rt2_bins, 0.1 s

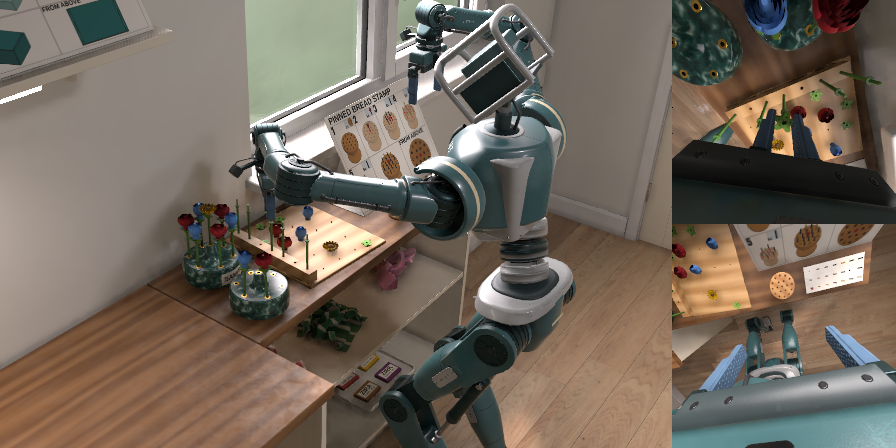R 331 -160 390, 0 0 -100, 0 -100 0, 110. L 511 258 158, 0 -1 -100, 76 -64 1, 23. Base. Camera -733 1637 1229, 52 -69 -51, -80 -61 1

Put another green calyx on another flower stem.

0 128 128 128 128 128 128 0 128 128 122 128 128 128 254 128 128 128
